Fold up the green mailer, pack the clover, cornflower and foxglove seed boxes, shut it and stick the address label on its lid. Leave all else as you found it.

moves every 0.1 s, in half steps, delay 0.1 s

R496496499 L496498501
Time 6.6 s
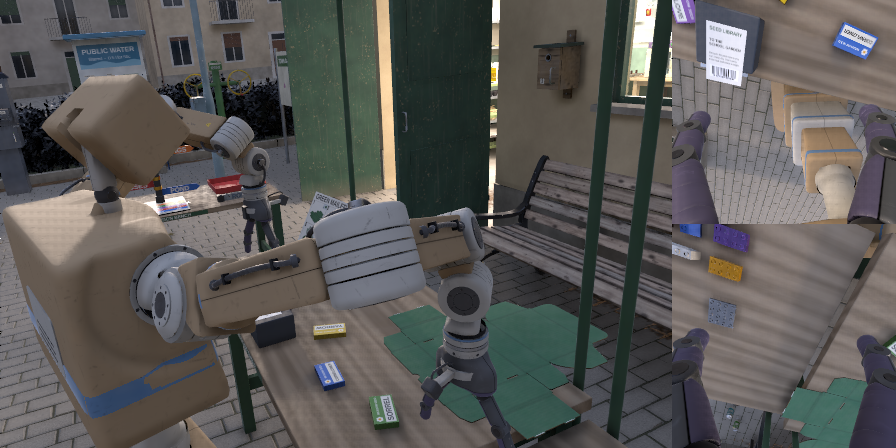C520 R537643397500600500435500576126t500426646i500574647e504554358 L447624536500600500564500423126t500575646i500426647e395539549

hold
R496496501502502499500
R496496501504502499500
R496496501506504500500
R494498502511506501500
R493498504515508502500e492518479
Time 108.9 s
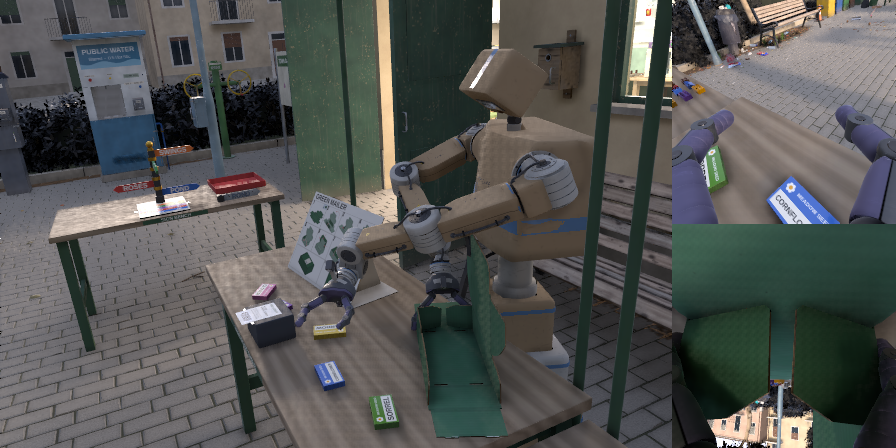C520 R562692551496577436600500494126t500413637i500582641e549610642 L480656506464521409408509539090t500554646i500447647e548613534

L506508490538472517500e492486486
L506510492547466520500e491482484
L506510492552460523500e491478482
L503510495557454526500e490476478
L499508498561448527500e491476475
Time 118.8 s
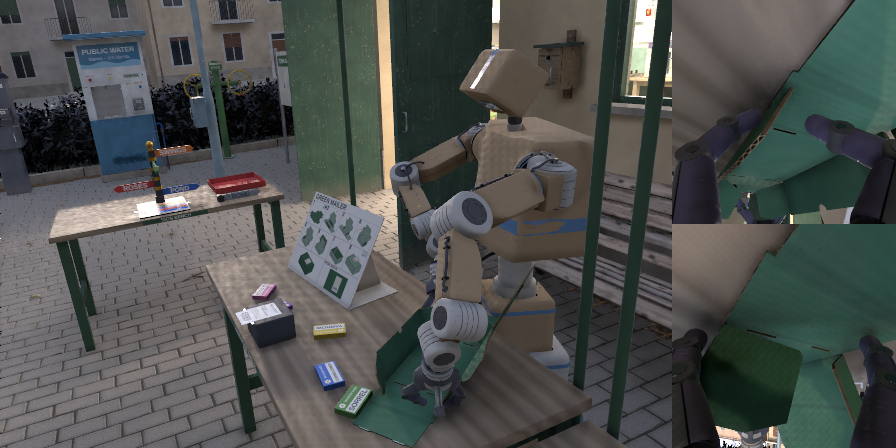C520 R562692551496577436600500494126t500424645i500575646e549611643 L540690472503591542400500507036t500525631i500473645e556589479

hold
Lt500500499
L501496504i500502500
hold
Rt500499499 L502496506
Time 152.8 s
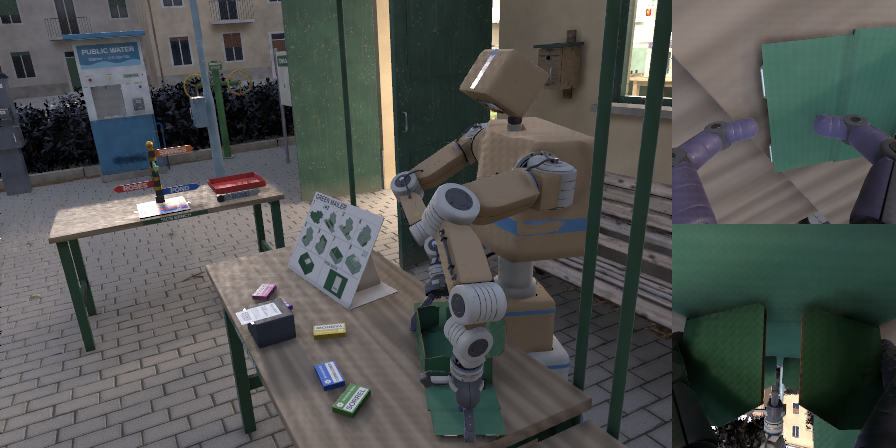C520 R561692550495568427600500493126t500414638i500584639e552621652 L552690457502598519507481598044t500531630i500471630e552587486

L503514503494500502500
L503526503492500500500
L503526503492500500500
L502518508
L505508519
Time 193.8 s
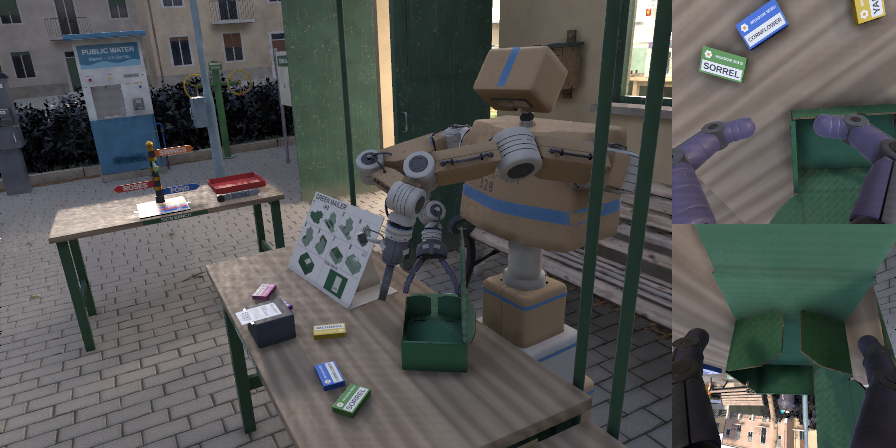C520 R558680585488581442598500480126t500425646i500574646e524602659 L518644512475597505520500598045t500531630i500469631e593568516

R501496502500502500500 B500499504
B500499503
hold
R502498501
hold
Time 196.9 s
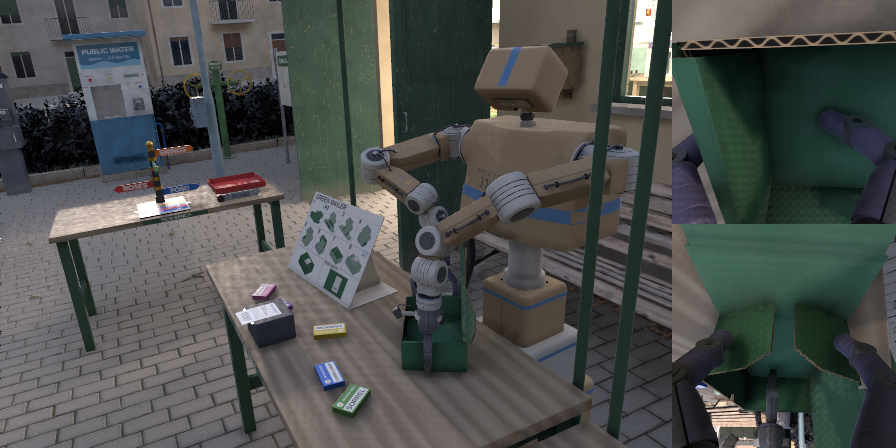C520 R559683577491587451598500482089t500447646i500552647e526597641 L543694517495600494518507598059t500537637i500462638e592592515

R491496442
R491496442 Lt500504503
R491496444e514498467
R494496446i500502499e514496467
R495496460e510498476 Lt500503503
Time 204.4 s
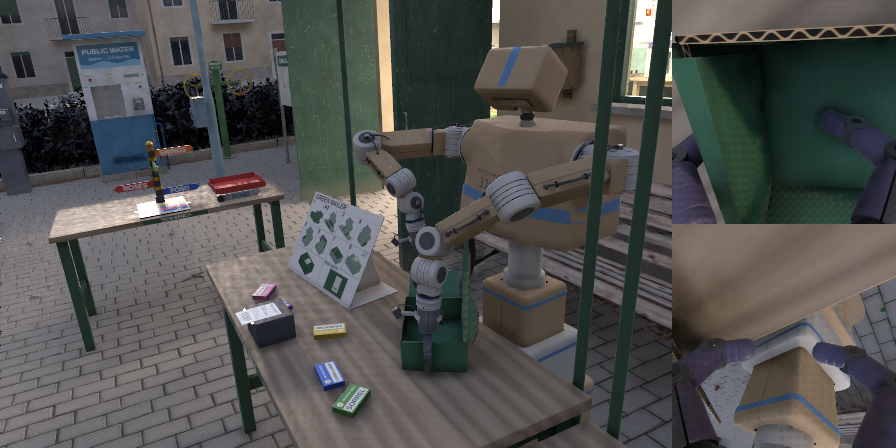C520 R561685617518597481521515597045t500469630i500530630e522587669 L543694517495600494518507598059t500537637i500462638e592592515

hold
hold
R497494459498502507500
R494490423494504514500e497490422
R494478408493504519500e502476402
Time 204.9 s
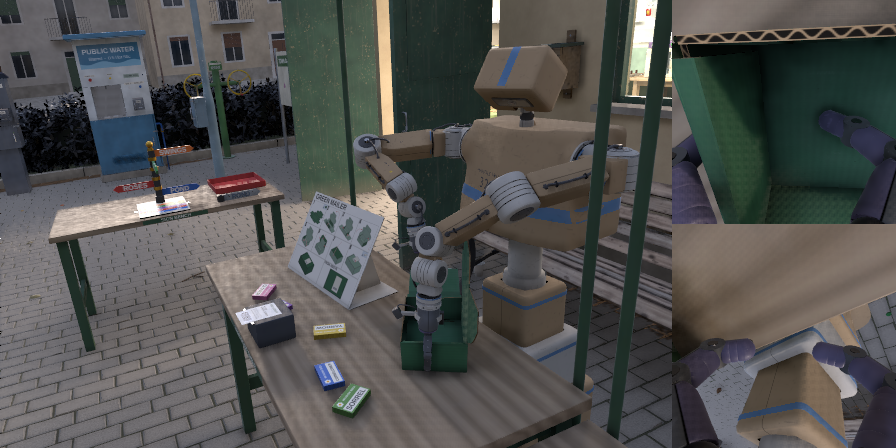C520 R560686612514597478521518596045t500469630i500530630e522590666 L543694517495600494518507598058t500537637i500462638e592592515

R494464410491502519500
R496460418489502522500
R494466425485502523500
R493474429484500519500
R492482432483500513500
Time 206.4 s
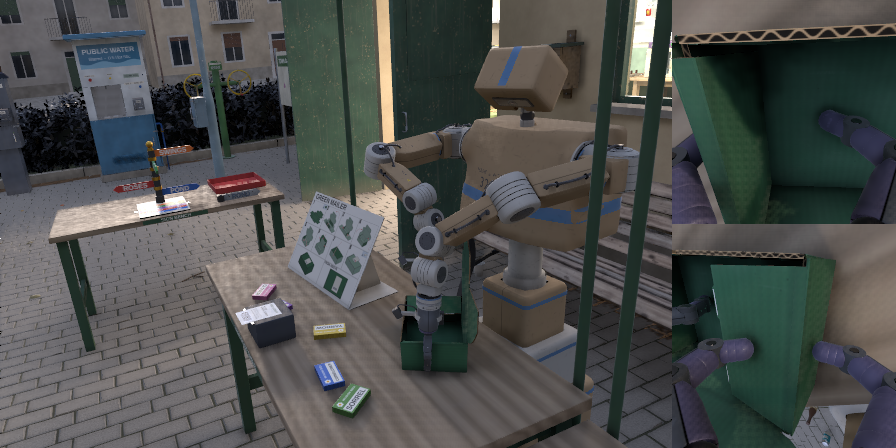C520 R553682565492591459517542589046t500467631i500530631e529591632 L543694517495600494518507598059t500537637i500462638e592592515

R501510498528500497500
hold
Rt500501500
hold
R502502501502500499500t500500501i500495500
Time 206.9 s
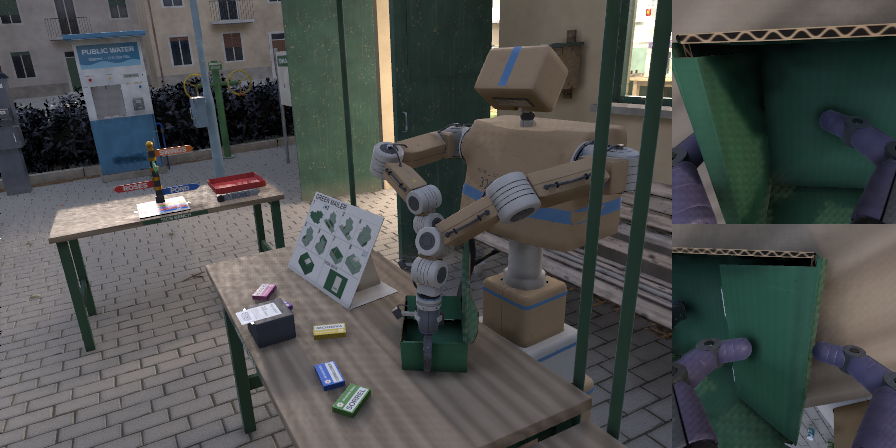C520 R553684565495596473518527595048t500466631i500530631e533590624 L543694517495600494518507598059t500538637i500462638e592592515

R501518504516500498500t500501500
R502534506529500494500i500495499
R504538505533500493500t500505499i500496498 Lt500502502
R504534505529500494500
R504526505520500497500t500505499i500496499 Lt500501502
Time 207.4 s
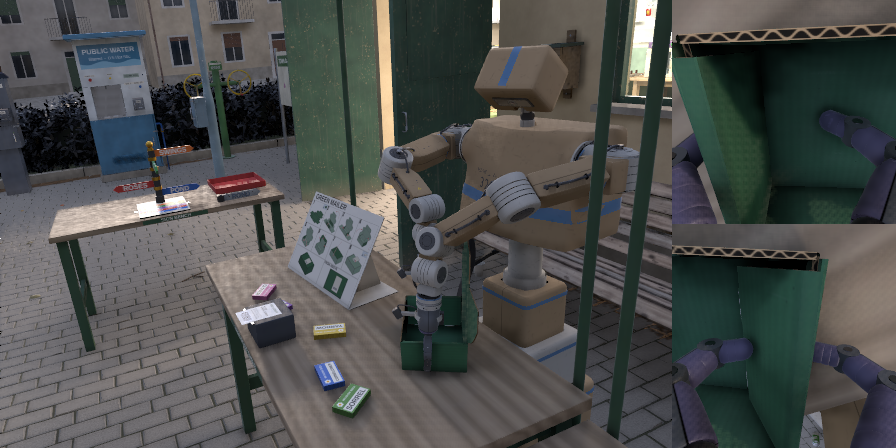C520 R553690566498599490518511598042t500467630i500525630e539592616 L543694517495600494518507598059t500538637i500462638e592592515

R502518506514500498500t500505499i500495499
R502510506508500500500
R501504504504500501500t500504499i500496499 L504508499
R502500501504500501500t500504499i500495499
R502500501502500499500t500505499i500495499
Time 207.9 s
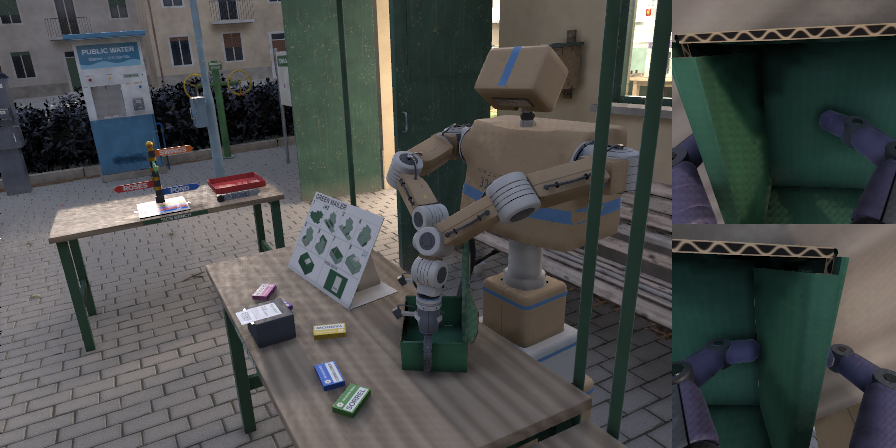C520 R553695567500600502518498598030t500474629i500520629e545595610 L543694517495600494518507598059t500537637i500462638e592592515

R501500504494500502500t500505500i500494499 Lt500501503
R502500506482500503500t500505499i500492498
R502498506471500506500t500506499i500492498
R502498506462500506500t500508498i500491498e447500564
R502496506460500507500t500509497i500491498
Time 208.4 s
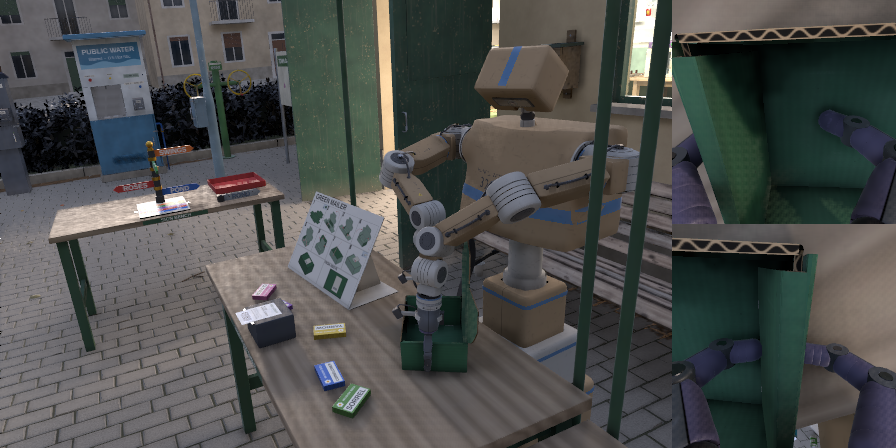C520 R554695567497599488518512598025t500476630i500517628e540595616 L543694517495600494518507598058t500537637i500462638e592592515

R502494506462502506500t500510496i500490498
R503494503466502505500t500511495i500490497
R503496503476500504500t500512493i500489496
R502498501500500500500i500488496 Lt500502502
R502500501524500496500t500513492i500488496
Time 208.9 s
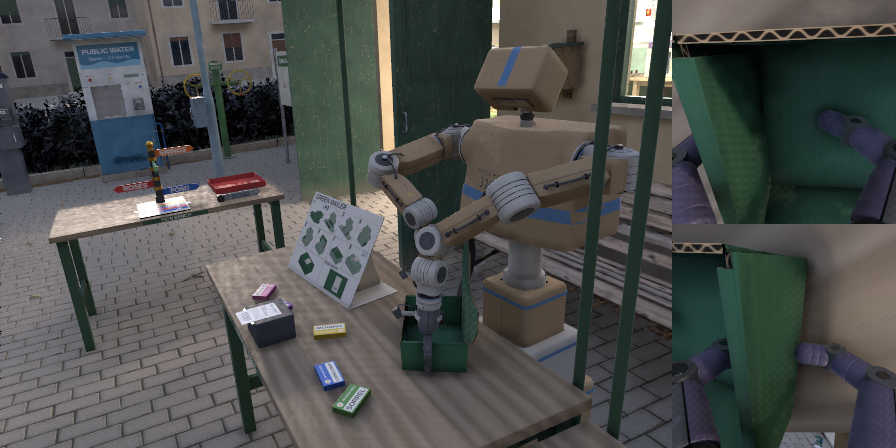C520 R554694568493592463517538591023t500476632i500515628e531598630 L543694517495600494518507598058t500537637i500462638e592592515

R502500499538500494500
R502502501540500493500t500514492i500486494
R501506504535500492500
R502510506529500494500i500483491
R502514508526500495500i500482490
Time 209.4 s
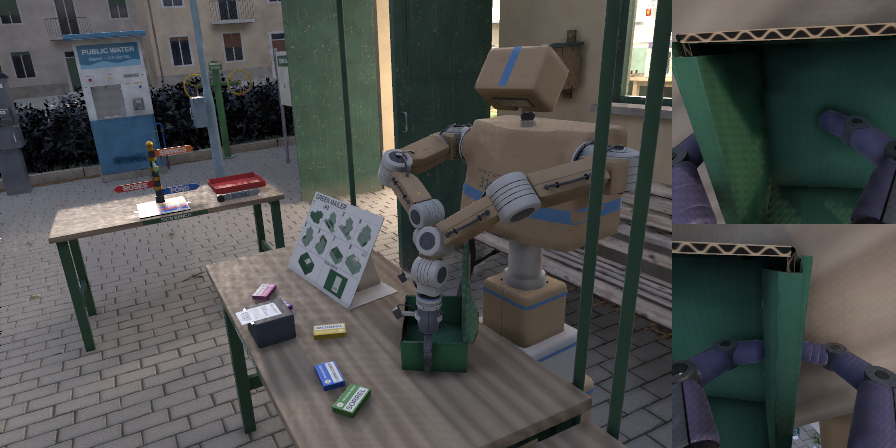C520 R554694568498600492519508598022t500479628i500517631e539595617 L543694517495600494518507598059t500537637i500462638e592592515

R503516510522500496500i500481489
Rt500513497i500480488
R503514510 Lt500501501
Ri500479487
hold
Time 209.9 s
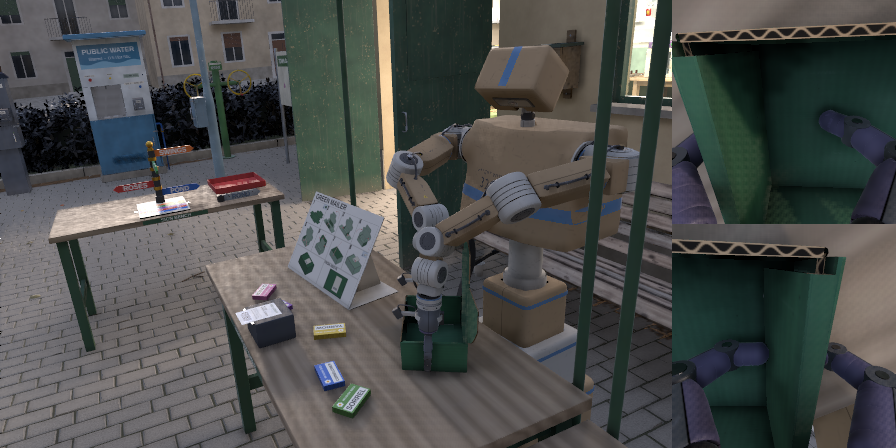C520 R554695568500600502519498598019t500481625i500517630e545595610 L543694517495600494518507598059t500537637i500462638e592592515

Rt500512498i500478487 Lt500501502
hold
hold
hold
R503510503502500499500
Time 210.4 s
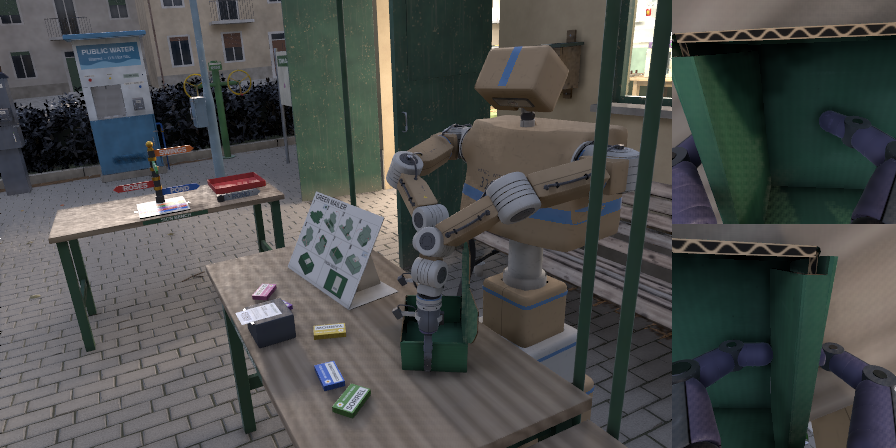C520 R554695569500600503519497598013t500484624i500514628e545595610 L543694517495600494518507598059t500537636i500462638e592592515

Lt500501503
Ri500483490
R502506499 Lt500501503
hold
R502504499496500501500t500509498i500481491
R500502500483500505500 Lt500501502
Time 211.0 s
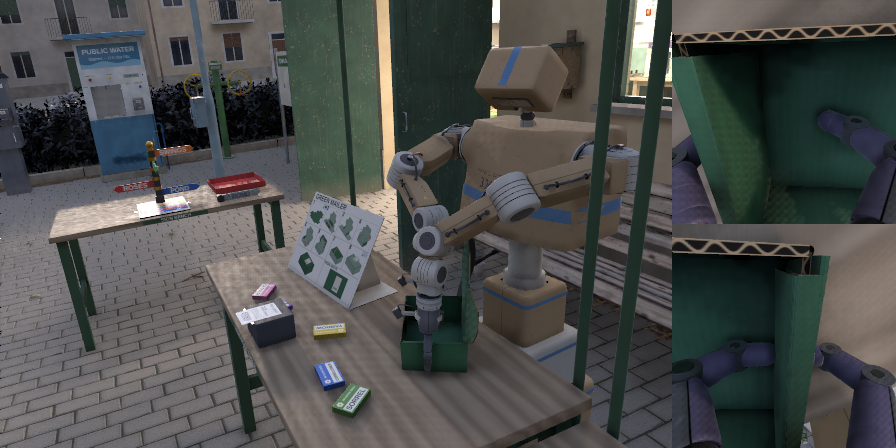C520 R554695569500600504519496598009t500486625i500512627e545596610 L543694517495600494518507598058t500537637i500462638e592592515

R500498500469500506500t500510497i500481491
R501496498460500507500
R501494496460500507500t500511494i500481490
R501494496464500506500 Lt500502502
R501494496468500505500t500513491
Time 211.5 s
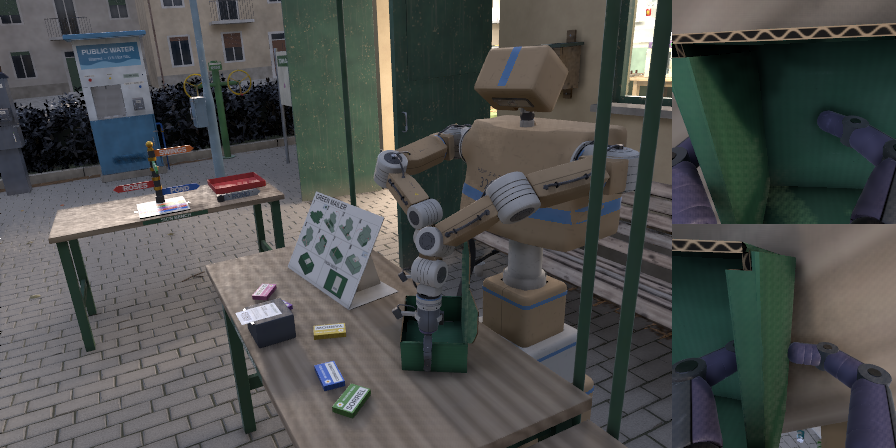C520 R554695569495598479518521596006t500487628i500510628e535596622 L543694517495600494518507598057t500536637i500462639e592592515

R503494497484502502500
R503494497506502498500 Lt500503502
R503496495524500496500t500514488i500481490
R501498496534500495500
R501500498536500494500 Lt500503502
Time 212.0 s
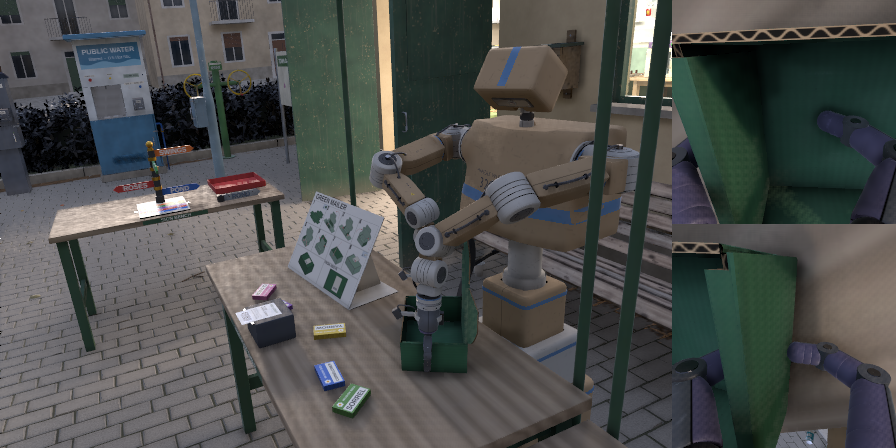C520 R554695569495596472518528594006t500487629i500510629e534597624 L543694517495600494518507598057t500536636i500462639e592592515

R501502498533500493500 Lt500504502
R501506498528500495500
R502508499520500497500
R502506501510500499500t500512492i500481491
R502506501
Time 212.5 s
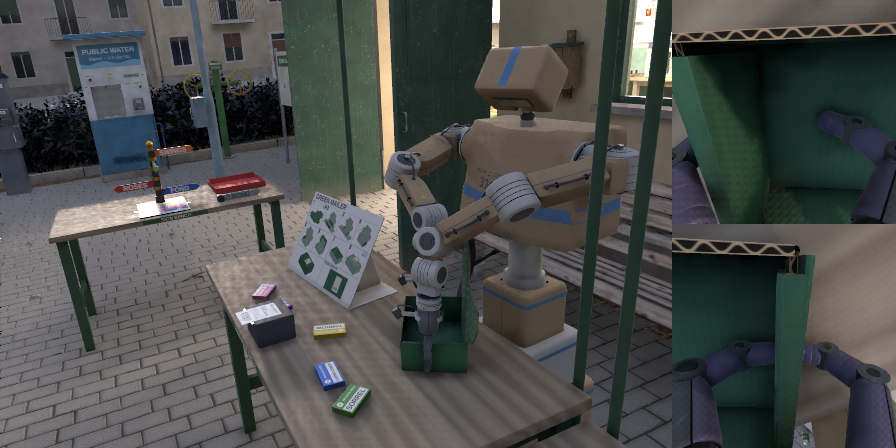C520 R554695569500600501518499598005t500489626i500510629e544596611 L543694517495600493518507598058t500536636i500462639e592592515

hold
hold
R501506498500500485500t500510493i500483493
R499504496498500471500t500509494i500486495
R499504496494500464500t500507495i500488496
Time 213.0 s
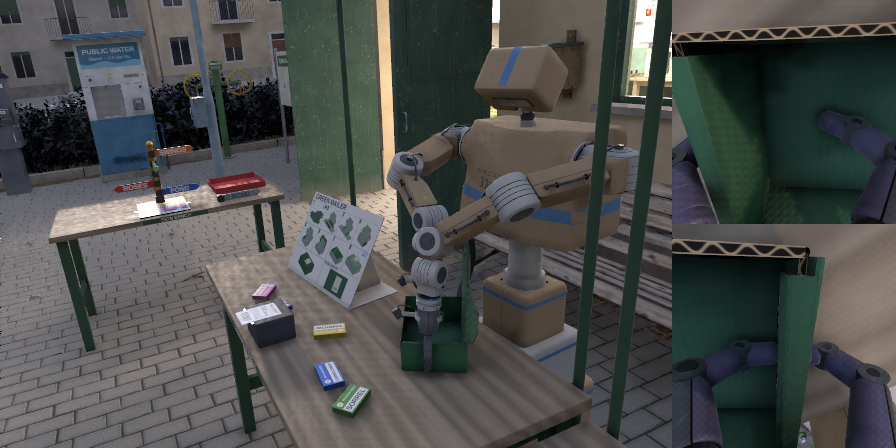C520 R554695569504600504518495598005t500489626i500511629e545596610 L543694517495600493517507598058t500536636i500462639e592592515

R499502498492500465500t500506496i500489496
R499502498492500463500t500505497i500490497
R499502498492500465500t500504498i500491497
R501502498493500467500
R501502498494500469500t500503498i500491497
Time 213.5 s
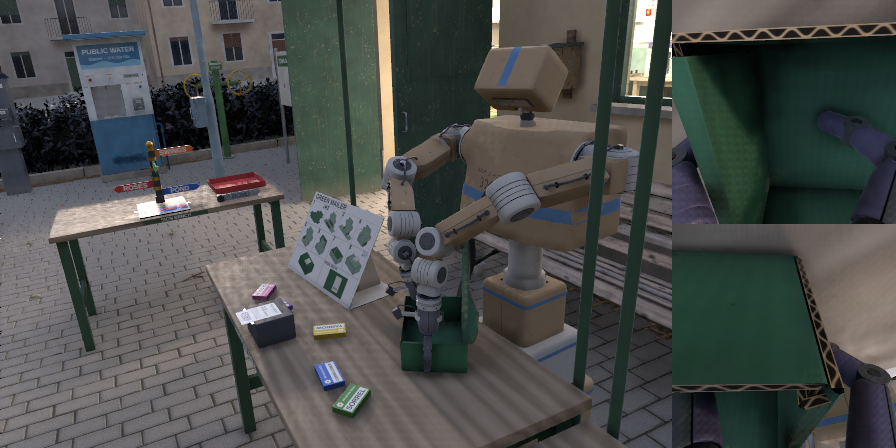C520 R554695568532595500517494598004t500490625i500511631e541600615 L543694517495600493517507598058t500536636i500462639e592592515

R501506498495500481500
R501510498498500492500i500492497
R502514499499500496500t500502499
R502518499
R502522501t500499503i500488494
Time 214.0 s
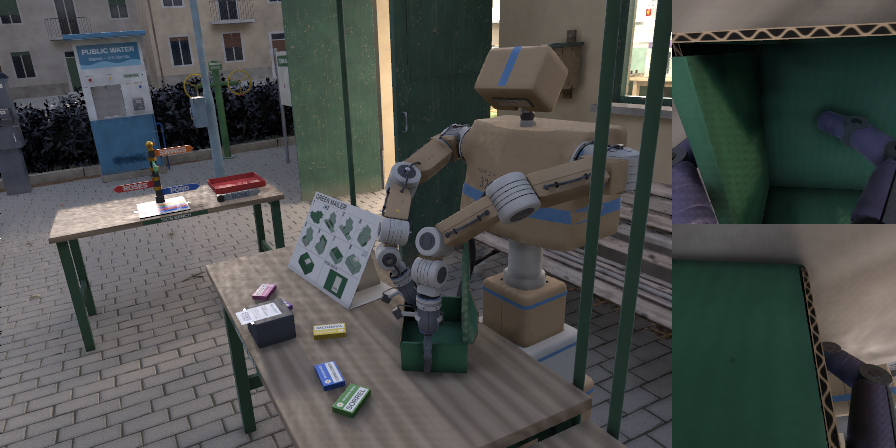C520 R554696568549587497516495599005t500491624i500513631e544604613 L543694517495600493517508598058t500536636i500462639e592592515

R502522501
R502520501
hold
hold
R503512503497502497500
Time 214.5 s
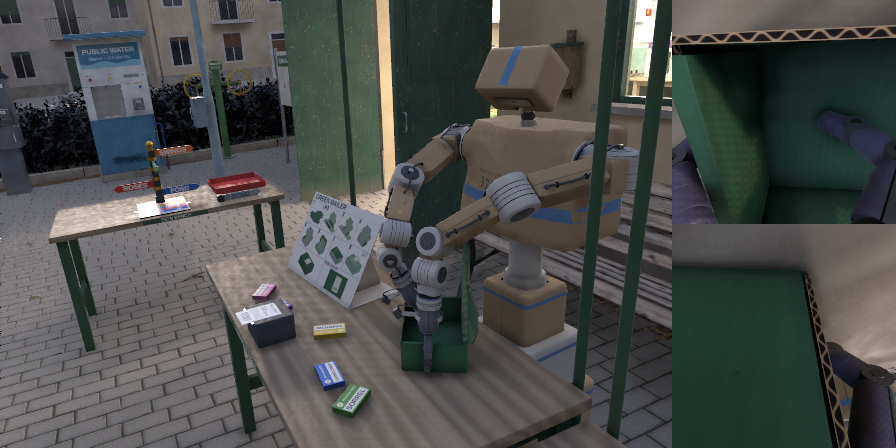C520 R554697568547588497516494599006t500491626i500514631e545605612 L543694517494600493517508598057t500536636i500462639e592593515

R501504504497502503500
R501500504499502511500
R501498504499502521500 L504500499
R502496501500502531500 L502468499
R502496499502502537500t500501500i500490495 L500430500
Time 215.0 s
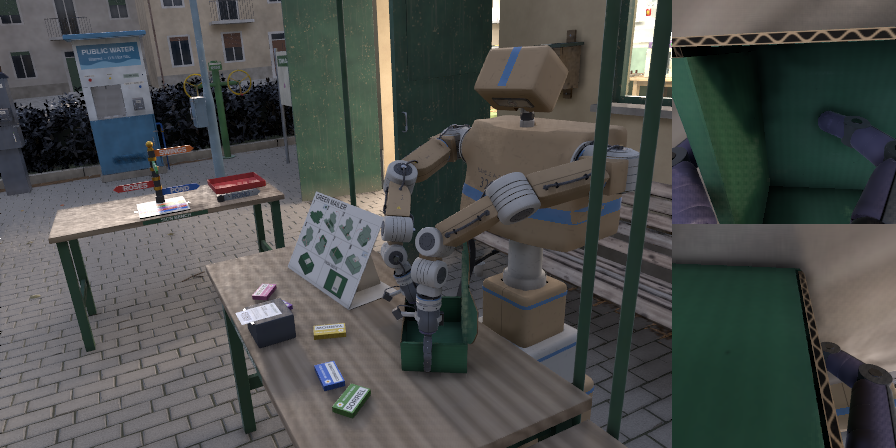C520 R554697568538592498517496599005t500490627i500511630e541603616 L543694517495600493517507598058t500536636i500462639e592592515

R504494501503502543500t500504498i500490495 L499402502t500501501
R507494502503502541500t500505498 L501398502
R504496501501500527500i500491496 L500400500t500499500i500502500
L500410500
L500442500i500501500
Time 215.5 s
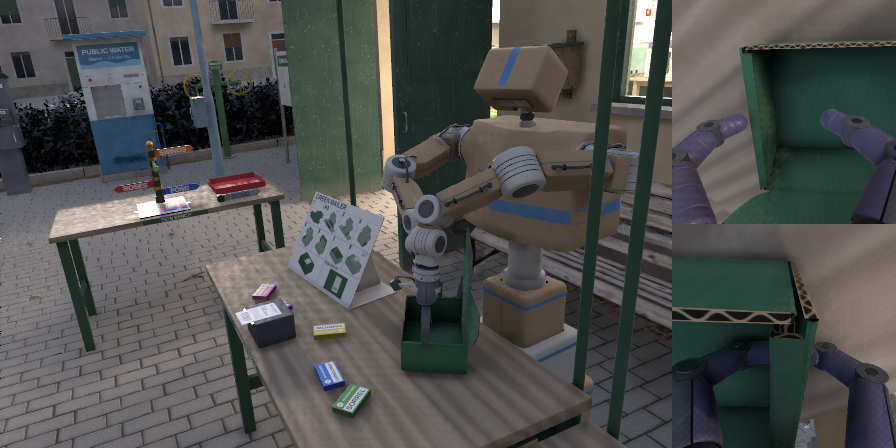C520 R553697568507600499519500598004t500488628i500509630e541598614 L542673516494600492517509598061t500539639i500462639e594575512

L501476502
hold
hold
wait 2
R503498503
R504498505 L502500499
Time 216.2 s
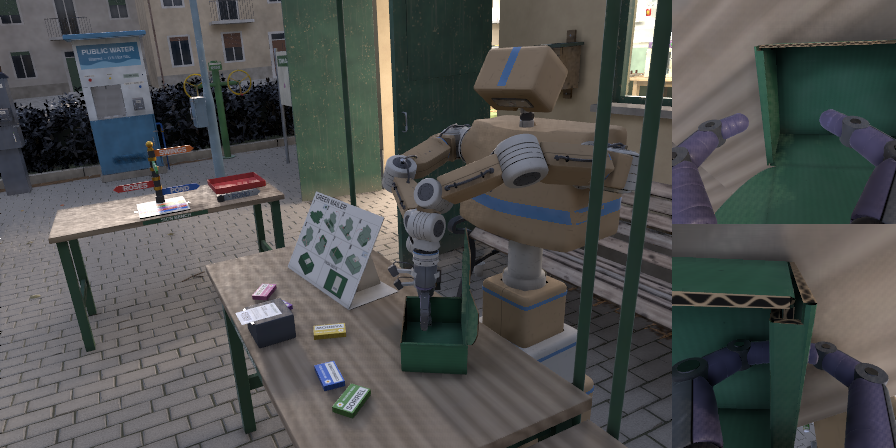C520 R553697568506600499519500598004t500488628i500509631e542598614 L542666516495600492517509598059t500538638i500462639e595571512

hold
hold
hold
Rt500506497i500492496 L503458518502502499500
L501418533502504501500
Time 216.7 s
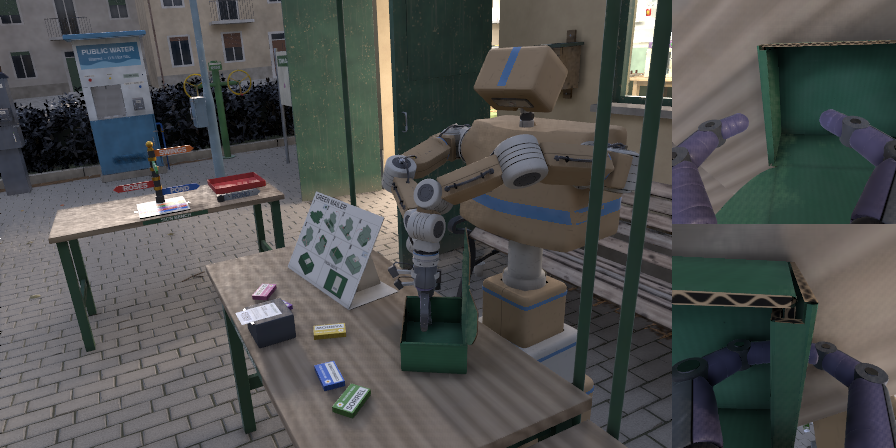C520 R553697568507600499519500598004t500488628i500509631e541598614 L542665516495600492518508598059t500538638i500462639e595571512

L502400539502506501500
L502408537
L502444524502502499500
L503478510
hold
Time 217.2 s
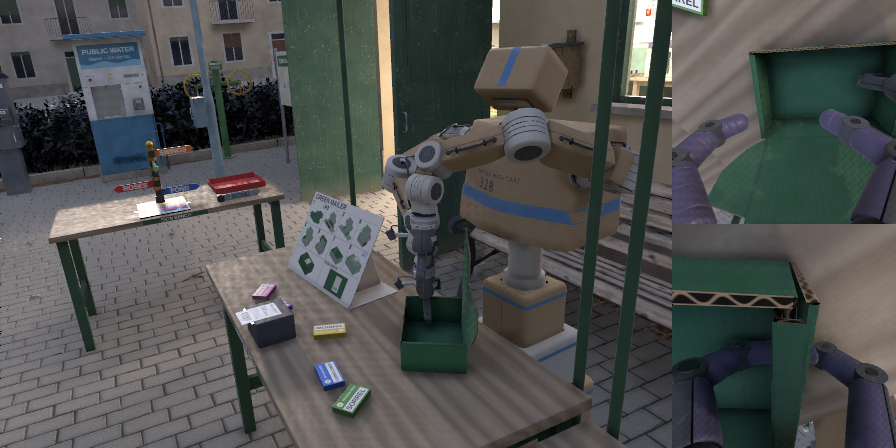C520 R553697568507600499519500598004t500489628i500510631e542598614 L541646524493600494521507598059t500538638i500462639e598558516

hold
L506458521500502500500
L511416541502504501500
L522396552501506502500
L529398554500506500500
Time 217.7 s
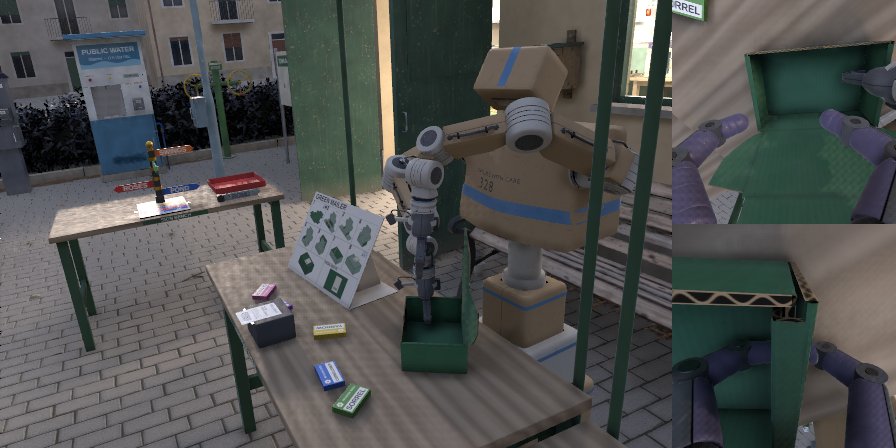C520 R553697568507600499519500598004t500489628i500510631e541598614 L542634529493600496523506597059t500538638i500462639e600553518

L533404553498506501500
L535404553498506501500
L536404550498504501500e538444548
L534406549500504500500e544444556
Rt500506496i500492497 L523442531
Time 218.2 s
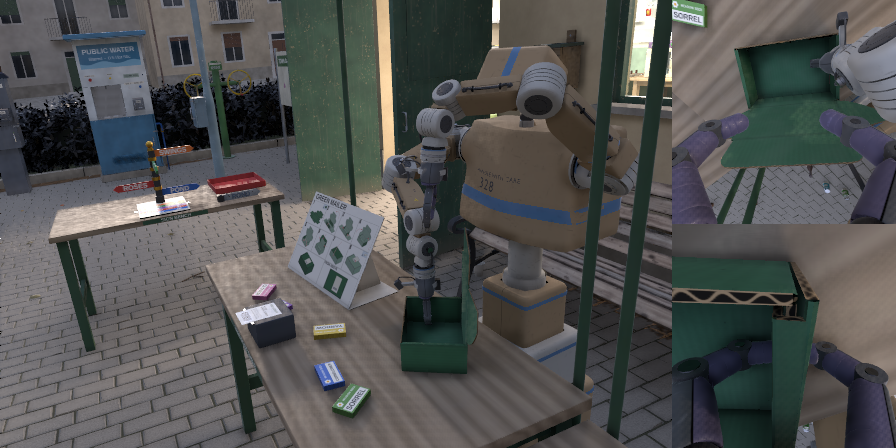C520 R553697568507600499519500598004t500489628i500510631e542599614 L551609543491599494527508596059t500538638i500462639e610537527

L509478512
L502498501
hold
hold
hold
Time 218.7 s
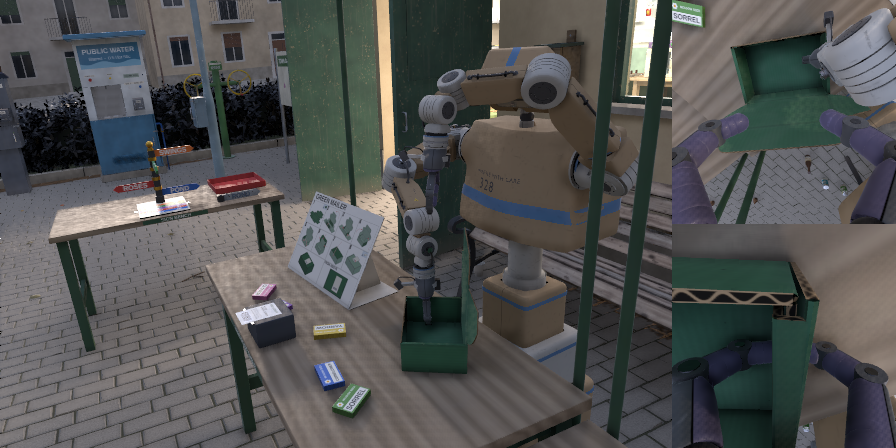C520 R553697568507600499519500598004t500489628i500510631e541599614 L552604545491599495528508596059t500538638i500462639e614533532

hold
R501498502 B500500501
R501498504500502500500 B500499502
R501498504 B500499503
R499498504 B500499504
R499498504500502500500 B500499505
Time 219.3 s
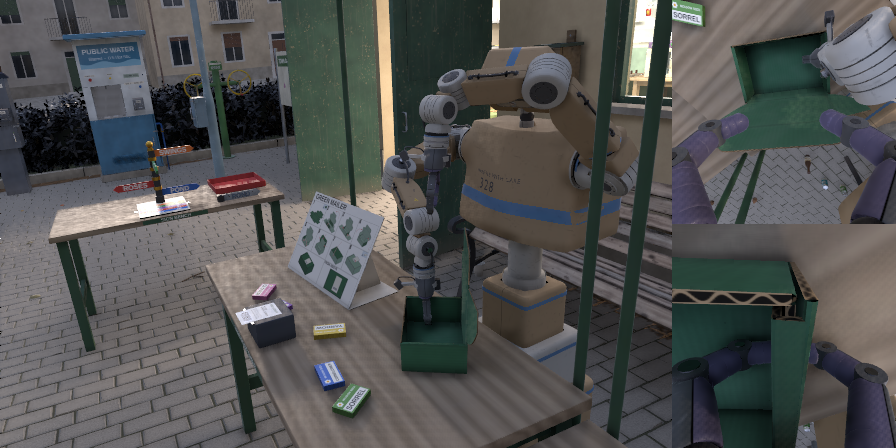C520 R553697568507600499519499598004t500489628i500510631e541599614 L553604545491599495528508596059t500538638i500462639e614533532

R500498506 B500498506
R500498506500504500500 B499498508
R498498507 B499498509
R498498509499504502500 B500498509
R498498509499504502500 B500497510
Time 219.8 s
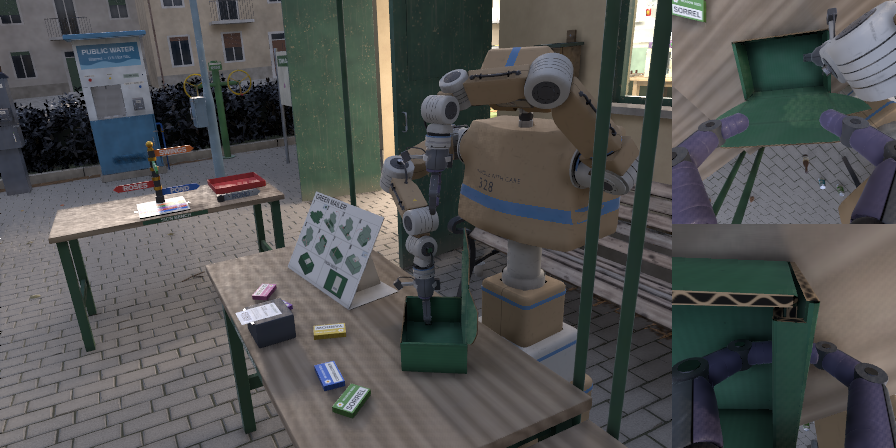C520 R553697568507600499519499598004t500489628i500510631e540599614 L554604544491599494525508596059t500538638i500462639e616533532

R498498509500504500500 B499497511
R496498509500504500500 B499497512
R497498511500506500500 B500497513
R497498511500506500500 B500496514
R497498511500506500500 B499496515
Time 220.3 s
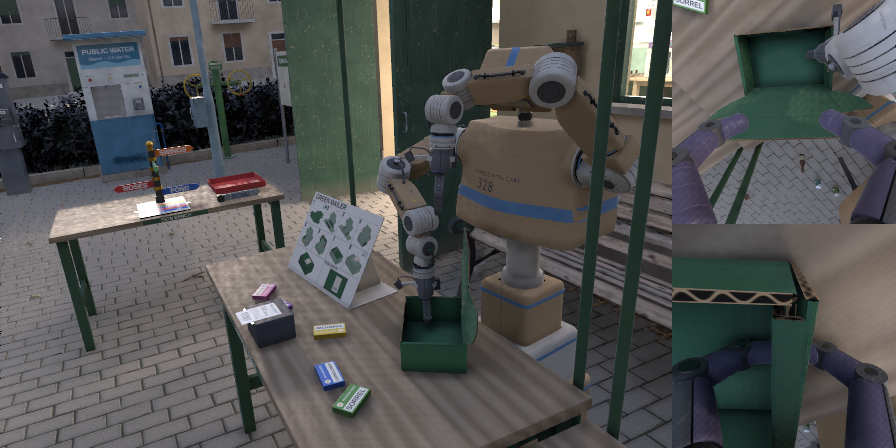C520 R553697569507600499519500598004t500489628i500510631e537599613 L556604542492599494521508597059t500538638i500462639e618533533

R497498511500506500500 B499496516
R497498511500508500500 B499496517
R497498511500508500500 B499496518
R495498514500506500500 B499495518
R495498514500508500500 B499495519
